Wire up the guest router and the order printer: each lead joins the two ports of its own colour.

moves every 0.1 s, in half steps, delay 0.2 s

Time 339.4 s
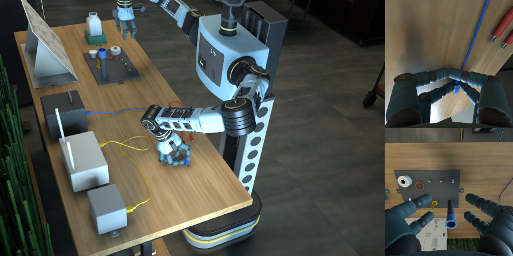C540 R442709646500600500544500410054t519465618i519535618m481535618r481464618e480687703 L508759506543590503572464560000t519506609i519494609m481504621r481526631e549680474

L501476501
L500450500501502504500
L493428501504510513500
L486420502506518521500m500504499
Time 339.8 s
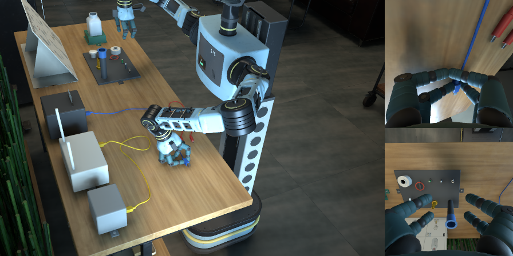C540 R442709646500600500544500410054t519465618i519535618m481535618r481464618e480687703 L508759506543590504572464560000t519506609i519494609m481504621r481525631e549680474

L479432504506524530500m500506498
L474446505509528536500m500508497
L473458503510530537500m500511494
L472464502510530537500m500514491
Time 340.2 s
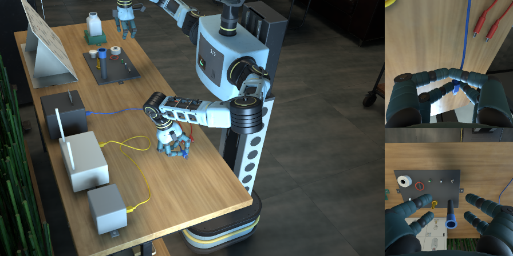C540 R442709646500600500544500410054t519465618i519535618m481535618r481464618e480687703 L506747506533594503580470553000t519506609i519493609m481503622r481525631e555677473

L472468502510530537500m500515489
L472474502509530538500
L472478502510530540500e544504497
L470482503510530540500e545510496
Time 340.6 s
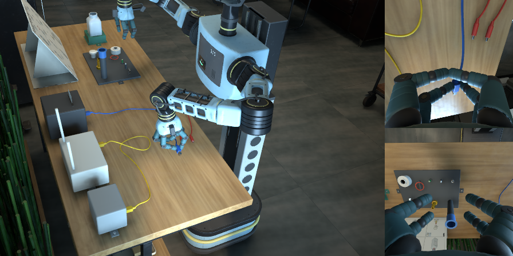C540 R442709646500600500544500410054t519465618i519535618m481535618r481464618e480687703 L500741507513599505592486536000t519506609i519493609m481504622r481525632e562677472

L470484503512530539500
L472488502512530539500
L472490502510530540500
L472492502510530540500
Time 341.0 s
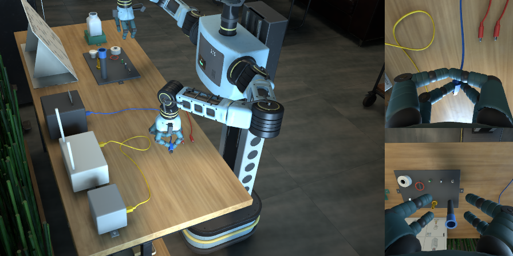C540 R442709646500600500544500410054t519465618i519535618m481535618r481464618e480687703 L495738507492599510598506520000t519506609i519493609m481505621r481526632e569678471

L472492502509530538500
L470492500509530538500
L470492500510530540500
L472492502510530540500
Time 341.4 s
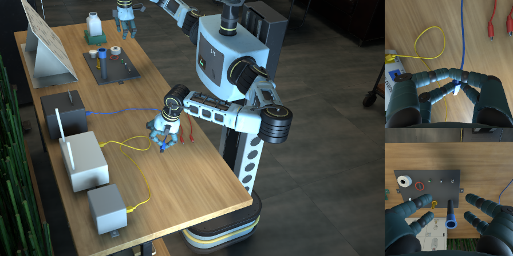C540 R442709646500600500544500410054t519465618i519535618m481535618r481464618e480687703 L489736508473594519596527504000t519506609i519493609m481505621r481526632e576682471

L470492500510530540500
L470492500510530540500
L470492500510530540500
L470494500510530540500
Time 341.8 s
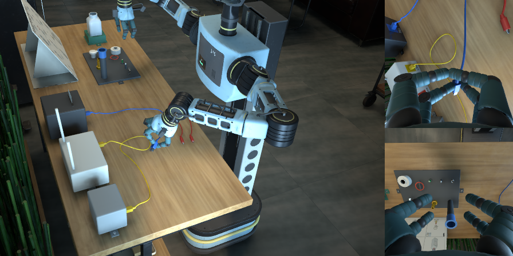C540 R442709646500600500544500410054t519465618i519535618m481535618r481464618e480687703 L484735508457585530587547489000t519506609i519493609m481505621r481526632e581686472

L470498500510530540500
L469502502510530540500
L467508500510530540500
L467512500509530538500
